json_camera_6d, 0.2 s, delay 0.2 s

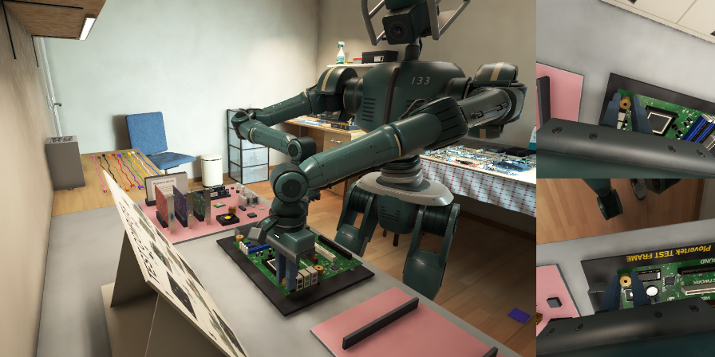R 91 118 896, 0 95 31, 60 25 -76, 19. L 36 205 626, 0 95 31, -58 -26 77, 19. Base. Camera 443, 1 -95 -31
{"right": {"position": [0.091, 0.118, 0.896], "rotation": [0.799, -0.183, 0.573, 0.602, 0.248, -0.759], "gripper": 0.019}, "left": {"position": [0.036, 0.205, 0.626], "rotation": [-0.816, 0.180, -0.549, -0.578, -0.255, 0.775], "gripper": 0.019}, "base": [0.000, 0.000, 0.000]}

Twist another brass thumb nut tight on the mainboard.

{"right": {"position": [0.090, 0.118, 0.895], "rotation": [0.948, 0.100, -0.303, -0.319, 0.287, -0.903], "gripper": 0.013}, "left": {"position": [0.035, 0.204, 0.628], "rotation": [-0.999, -0.011, 0.041, 0.042, -0.307, 0.951], "gripper": 0.023}, "base": [0.000, 0.000, 0.000]}
